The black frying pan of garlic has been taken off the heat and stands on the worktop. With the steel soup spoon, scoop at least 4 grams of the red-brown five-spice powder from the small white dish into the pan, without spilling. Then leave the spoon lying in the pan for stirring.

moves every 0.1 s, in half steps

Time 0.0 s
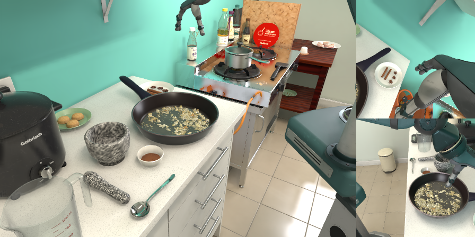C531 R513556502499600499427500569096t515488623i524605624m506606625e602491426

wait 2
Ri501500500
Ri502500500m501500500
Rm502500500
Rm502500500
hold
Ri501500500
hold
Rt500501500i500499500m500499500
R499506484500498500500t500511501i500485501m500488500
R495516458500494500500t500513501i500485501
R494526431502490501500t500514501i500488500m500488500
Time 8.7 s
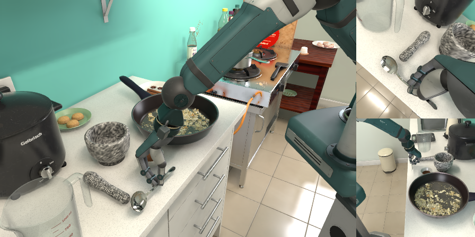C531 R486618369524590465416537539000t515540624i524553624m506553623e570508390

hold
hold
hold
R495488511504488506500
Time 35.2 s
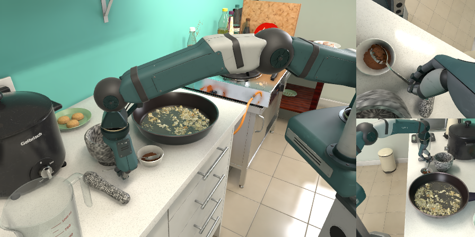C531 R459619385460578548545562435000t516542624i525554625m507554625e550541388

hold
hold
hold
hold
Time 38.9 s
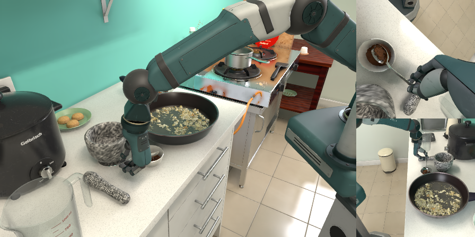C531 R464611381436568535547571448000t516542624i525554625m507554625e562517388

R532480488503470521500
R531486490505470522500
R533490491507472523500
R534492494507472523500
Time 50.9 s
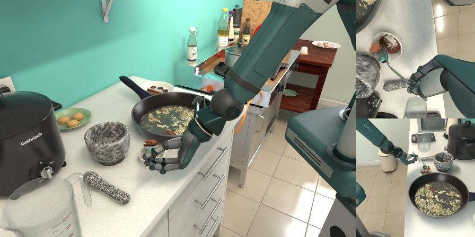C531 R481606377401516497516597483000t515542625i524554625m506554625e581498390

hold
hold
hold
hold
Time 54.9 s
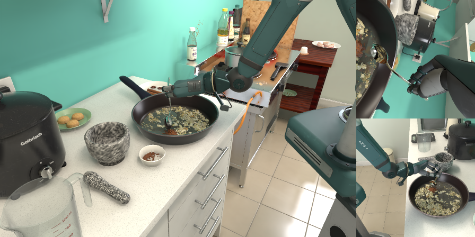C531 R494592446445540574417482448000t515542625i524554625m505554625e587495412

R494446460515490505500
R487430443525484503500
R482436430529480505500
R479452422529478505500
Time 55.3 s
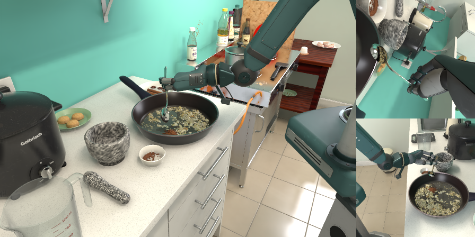C531 R490577432434524572425490434000t515542625i524554625m505554625e595490405

R476474414529478505500
R476494405528478506500
R478510406525478507500
R479520413521480507500
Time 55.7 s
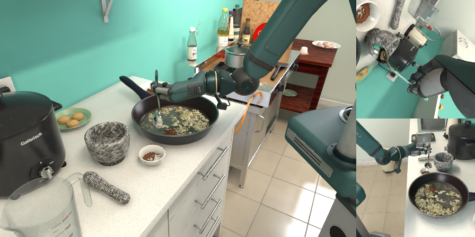C531 R485575415424508564436501423000t515542625i524554625m505554625e591492401

R482534430511486505500
R482544448504490502500
R483544461502492501500
R486540469502494501500
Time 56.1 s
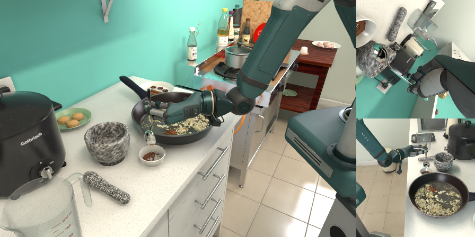C531 R481584403418503558442504418000t515542625i524554625m505554625e581498398

R493524481
hold
hold
R501498498498500499500
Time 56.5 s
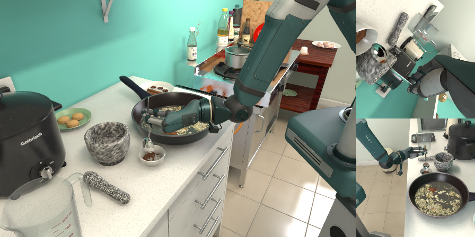C531 R480587401417503556444504417000t515542625i524554625m505554625e578500397

hold
R500500500
R502502501
R504518502496500505500
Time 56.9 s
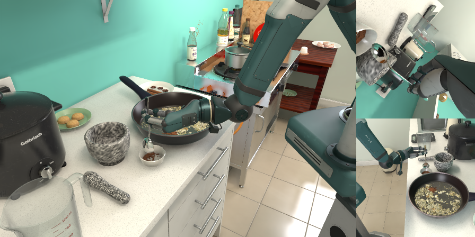C531 R480587401417503556444503417000t515542625i524554625m505554625e578500397

R504534500489500508500
R504540500489500508500
R504536500493500506500
R504524495501498498500
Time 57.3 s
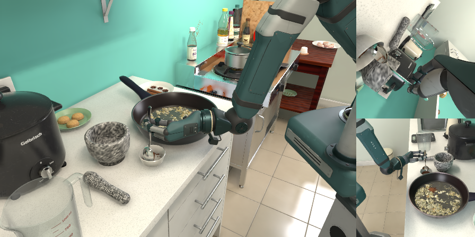C531 R481595401417503556444495418000t515542625i524554625m505554625e570507396

R506512492511498492500
R510502493513498491500
R512498499511498490500
R512500508509500491500
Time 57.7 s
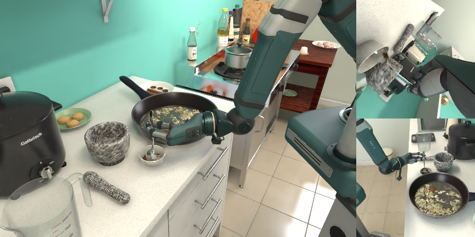C531 R483596399417504556445505417000t515542625i524554625m505554625e572505396

R514500513507502494500
R511500518504504497500
R507500523
R499498522500504500500
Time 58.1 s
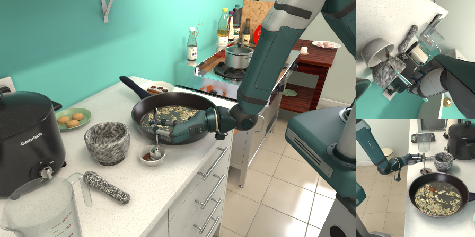C531 R485596403418504557443509418000t515542625i524554625m505553625e574504397

R492494516
R486490502496500503500
R481488489493498506500
R477494487489498508500
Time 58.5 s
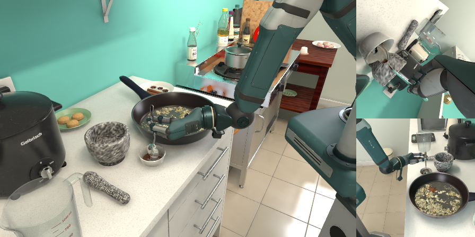C531 R482594404419504558442506419000t515542625i524554625m505553625e573504398

R476500491488500512500
R483508494492500507500
R490514498501500498500
R493508501511500492500
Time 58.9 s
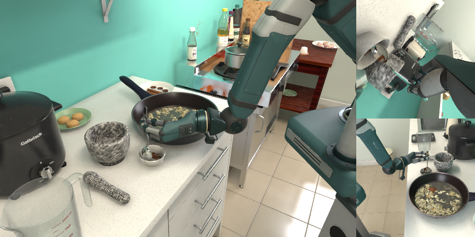C531 R478596402418504558442500418000t515542625i524554625m505554625e570507397

R494500504515500487500
R502498510511500492500
R512500517504502497500
R518500519500504500500
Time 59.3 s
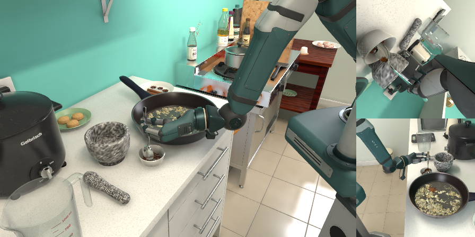C531 R478596405419504558442509419000t515541625i524554625m505553625e572505398

R521500516
R524500511
R522500504504500497500
R507500490513496491500
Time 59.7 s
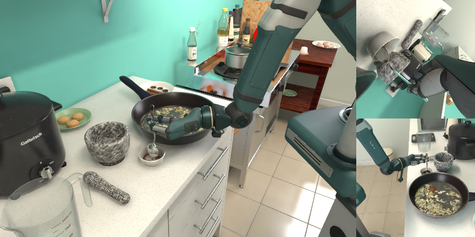C531 R483596407420504560441510420000t515541625i524554625m505553625e573504399

R490502478523492484500
R482506472527490480500t501522490m500492495
R481508469528488478500
R482510467528486478500
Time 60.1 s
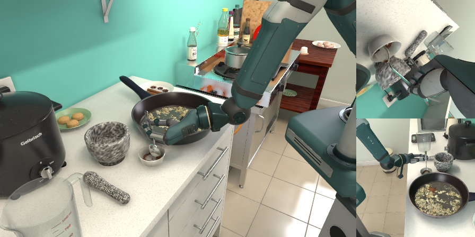C531 R480597401416504554450533420000t514541624i524554625m506553625e576502396

R484514468528486478500
R488518470530484479500
R490520469529484480500
R490518469528482482500
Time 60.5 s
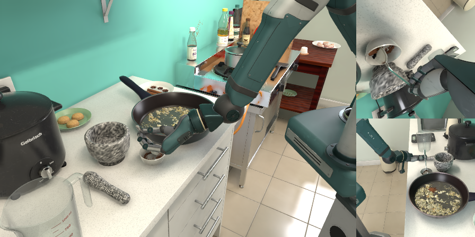C531 R476600394411506546466557425000t514542624i524554625m506554625e577501394

R494518471530482483500
R497518472529480485500
R501520474528480487500
R503520475529478489500
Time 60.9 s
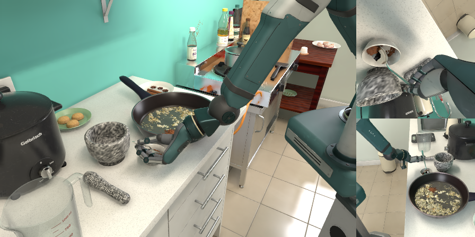C531 R475605388406508534484576437000t514542624i524554625m506554625e576502392

R507518477528478491500
R510516478528478491500
R511516481528478491500
R512512484529476494500
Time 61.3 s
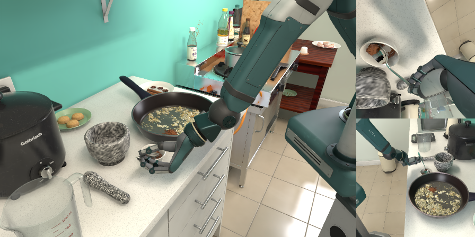C531 R477609382402509519499589454000t514542624i524554625m506554625e575503390

R515506487529476496500
R517498488525478498500
R514492489521482499500
R509492495512490499500t503521491m499490495
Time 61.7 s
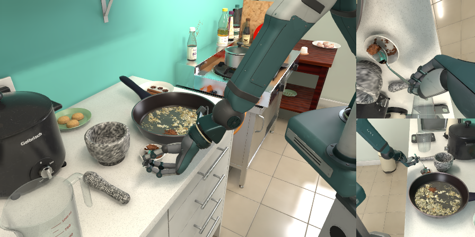C531 R480609379400509503507596473000t514542624i524554625m506554625e578501390

R503496499
hold
R500500500500500500500
hold
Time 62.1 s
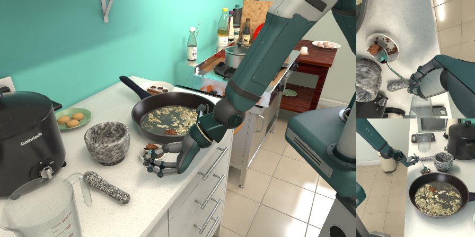C531 R481608379400509503508596474000t515542624i524554625m505554625e578501390

hold
hold
R505492498506494501500
R510484493513488500500
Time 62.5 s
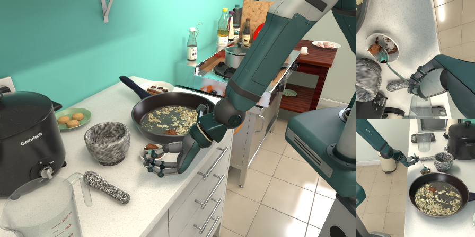C531 R481608378400508501508597476000t515542624i524554625m505554625e578500390

R509486495
hold
hold
hold
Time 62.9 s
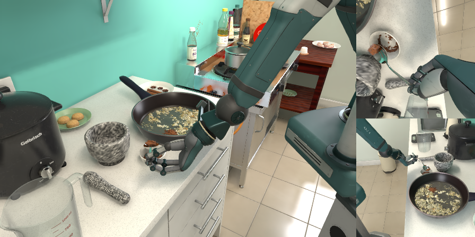C531 R482606377400509498509598480000t515542624i524554625m505554625e580499390

hold
R508484512504498502500
R513470528508498502500
R516462543506504501500
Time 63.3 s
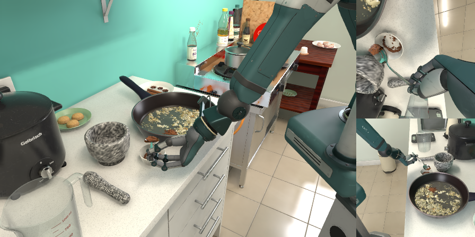C531 R483603380400508497508598483000t515542624i524554625m505554625e583497391

R516464551502510501500
R509474561495516502500
R503484570488522501500
R500488571486526502500
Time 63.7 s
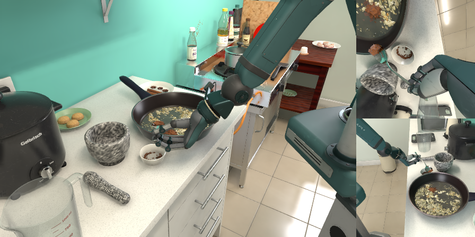C531 R486597393401508508506597478000t515542624i524554625m505554625e588493396

R500488566483526503500t502522491i497487494m501491496
R499488555480526504500
R495488544477526507500
R492486536475526511500
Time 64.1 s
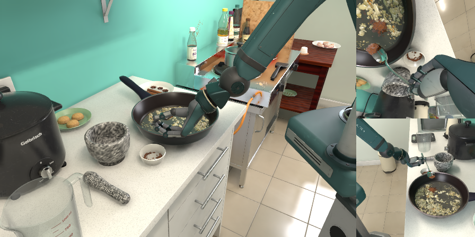C531 R485594405404507527496593464000t515542624i524553625m507554625e589492399

R492488532475524511500
R493488530475524511500
R493488530474524512500
R495488531474522512500
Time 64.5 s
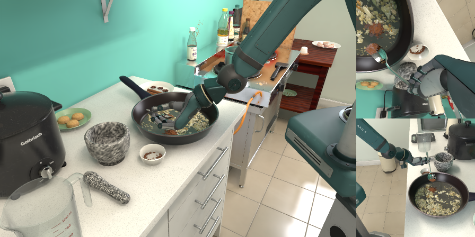C531 R484592413410506543481583448000t515542624i524553625m507554625e589493401

R496488531474522512500
R499488530474522512500
R501490531474522512500
R501492531474520512500
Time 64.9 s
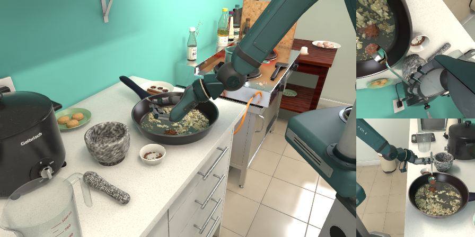C531 R483589420418508556464569437000t515542624i524553625m507554625e589493402

R501492531474520512500
R504492530474520514500t503522490
R505494531472520513500
R508496530472520513500
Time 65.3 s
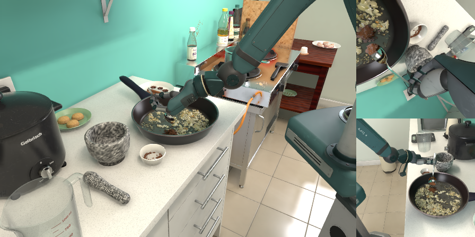C531 R484588427426513566448551431000t515542624i524553625m507554625e589493404

R508496530474520514500
R508498530474518514500
R510500531472518513500
R512502530472518513500
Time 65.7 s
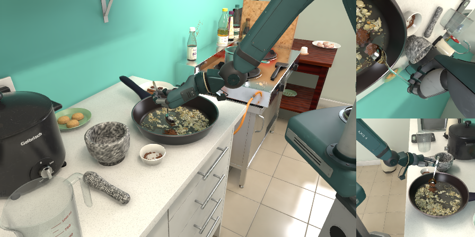C531 R486588434434521572434529431000t515542624i524553625m507554625e589493406

R513504528474518514500
R515506529473518516500
R515508529471518515500
R518510528473516516500
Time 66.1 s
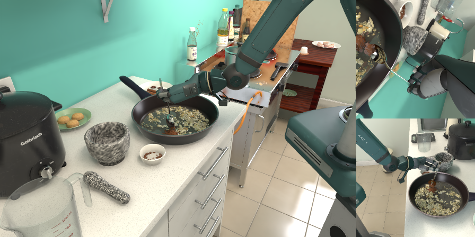C531 R490590440441530575423506437000t515542624i524553625m507554625e588494409

R519512526473516516500
R517512525475514517500
R516512523478512514500
R509508513488508508500
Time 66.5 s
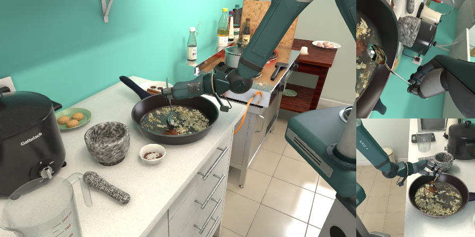C531 R494593445445538574417484447000t515542624i524553625m507554625e586496412

R505502504496502503500t504522491i497489495m498490495
hold
hold
hold
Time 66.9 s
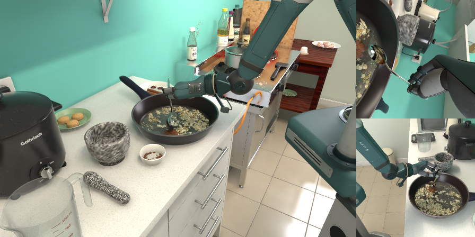C531 R494593445445538574417483447000t515541624i524553625m506554625e586496412

hold
hold
hold
hold
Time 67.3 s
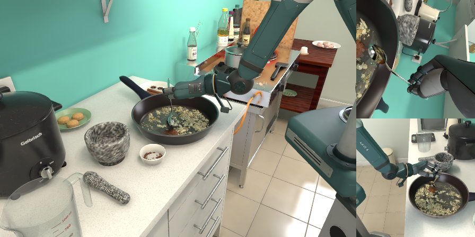C531 R494593446445538574417483447000t515541624i524553625m506554625e586496412

hold
hold
hold
hold
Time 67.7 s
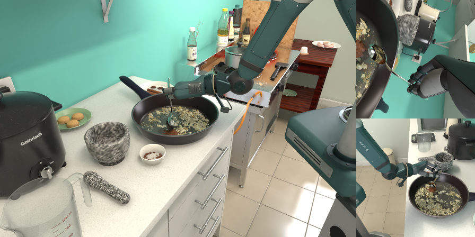C531 R494593446445538574417483447000t515541624i524553625m506554625e586496412

hold
hold
hold
hold
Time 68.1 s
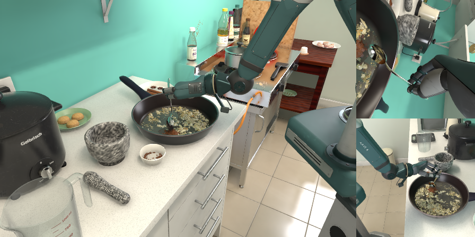C531 R494593446445538574417483447000t515541624i524553625m506554625e586496412

hold
hold
hold
R499500506488504497500
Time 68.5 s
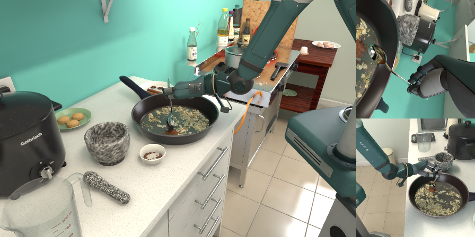C531 R494593446445538574417483447000t515541624i524553625m506554625e586496412

R499500513477508493500
R499502517471512491500
R501502518467514489500
R501502518466514488500
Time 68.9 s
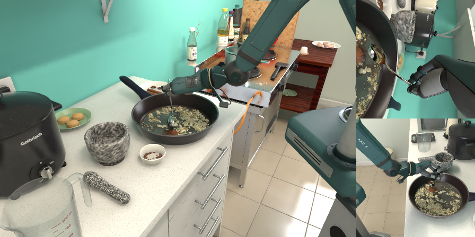C531 R494594449454556568412479458000t515541624i524553625m506554625e589494412

R502504519467516489500
R503506517467516489500
R501506516469518490500
R503506517469518490500
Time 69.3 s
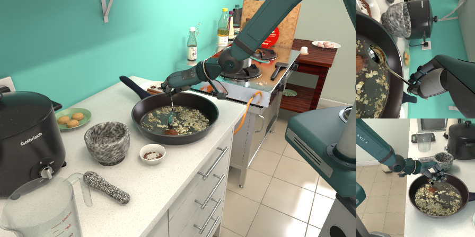C531 R495597452469577555405478477000t515541624i524553625m506554625e592493414

R504506515469520490500
R504506515469520490500
R506508516471520491500
R507510514472522489500
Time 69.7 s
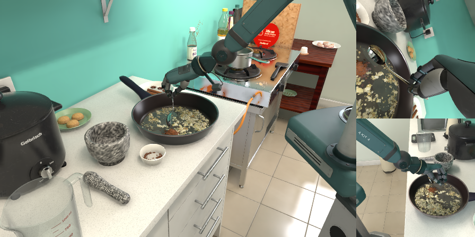C531 R496599455481589542402481494000t515541624i524553625m506554625e592493415

R507510514472522489500
R508508512473524492500
R508510512473524492500
R508512511474524490500
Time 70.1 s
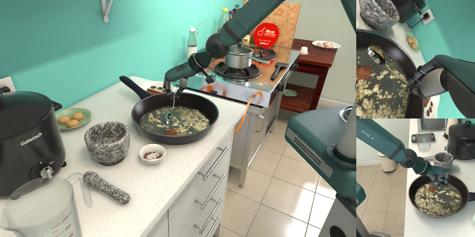C531 R498602457494597524402490515000t515541624i524553625m506554625e591494417

R508512511474524490500
R509512509476526491500
R510512507476526489500
R510514507476526489500
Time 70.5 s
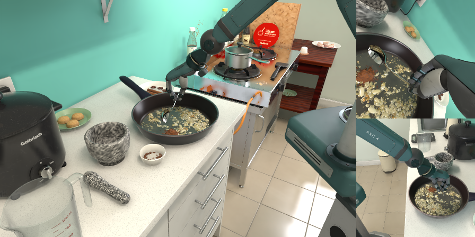C531 R501605458504600505406502535000t515541624i524553625m506554625e589496419

R510516507478526490500
R509520504478528490500
R510522502478528490500
R510528502479528488500
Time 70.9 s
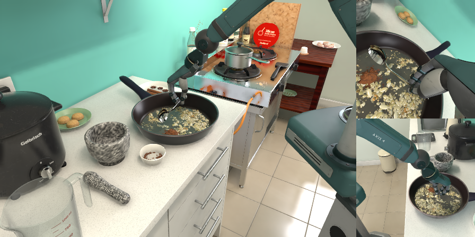C531 R503609458511598487416517552000t516541624i524553625m506554625e586498422

R511534501479528488500
R507536499481530489500
R508540497483528490500
R508538497487522490500
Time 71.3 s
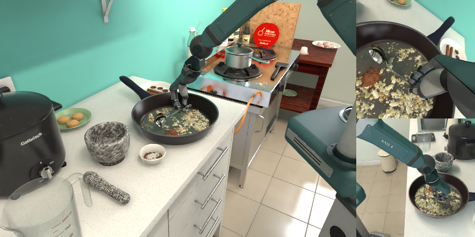C531 R505617457515594470432532565000t516541624i524554625m506554625e581503425

R506532496490516493500
R502526496495510496500
R501520498
R500510500
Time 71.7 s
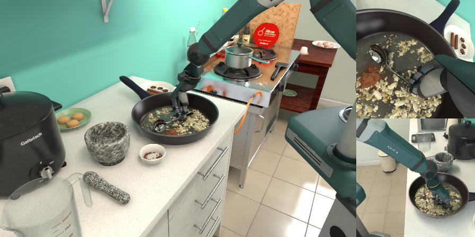C531 R506623456516592464438538569000t516541624i524554625m506554625e577506427

Rt502524489i497490496m499489494
hold
R500500500
hold
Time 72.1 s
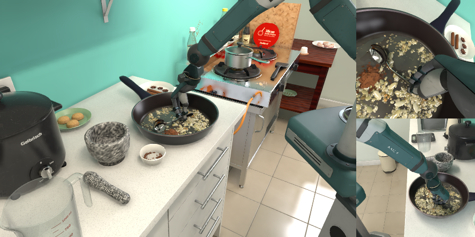C531 R506623456516592464438538569000t515542624i524554625m506554625e577507427

hold
R500500500500500500500
hold
hold
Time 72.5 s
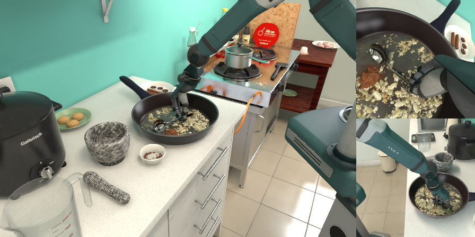C531 R506624456516592464438538569000t515542624i524554625m506554625e577507427

hold
Rt502519491i498492496m500492495
Rt501505497i499501499m500500498
Rt500490500i500509500m500509500
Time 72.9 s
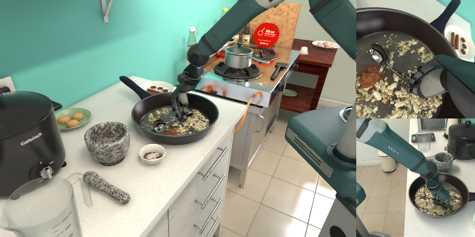C531 R506624456516592464438538569000t515542624i524555625m506555625e577507427

Rt500486501i500511501m500511501
Rt500484501i500511501m500510501
Rt500492500i500505500
Rm500505501
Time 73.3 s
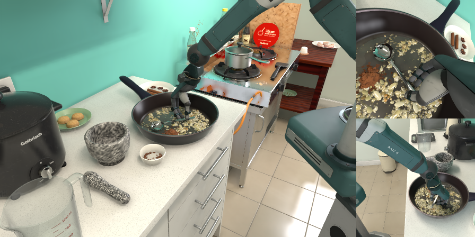C531 R506623456516592464438538569023t515527624i523566625m506565625e577507427

Rm500504501
Rt500501500m500504501
Rm500505501
hold
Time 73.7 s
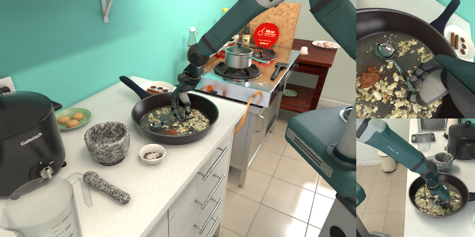C531 R506623457516592464438538569023t515527624i524566625m506566625e577507427

Ri500500501
hold
Rm501504502
hold
